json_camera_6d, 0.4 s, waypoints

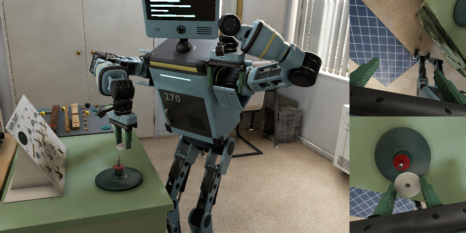R -192 102 1295, -2 95 31, -70 -24 67, 47. L 175 -104 1198, -2 95 32, -78 -21 59, 110. Base. Camera 643, 1 -95 -31
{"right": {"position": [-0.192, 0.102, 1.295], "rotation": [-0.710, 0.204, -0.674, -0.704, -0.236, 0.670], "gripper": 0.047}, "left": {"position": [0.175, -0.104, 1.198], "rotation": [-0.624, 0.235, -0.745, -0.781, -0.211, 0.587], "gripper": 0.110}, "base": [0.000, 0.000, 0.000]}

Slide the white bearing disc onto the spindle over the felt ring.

{"right": {"position": [-0.187, 0.115, 1.292], "rotation": [-0.709, 0.201, -0.676, -0.704, -0.234, 0.670], "gripper": 0.037}, "left": {"position": [0.174, -0.104, 1.198], "rotation": [-0.624, 0.235, -0.745, -0.781, -0.211, 0.587], "gripper": 0.110}, "base": [0.000, 0.000, 0.000]}
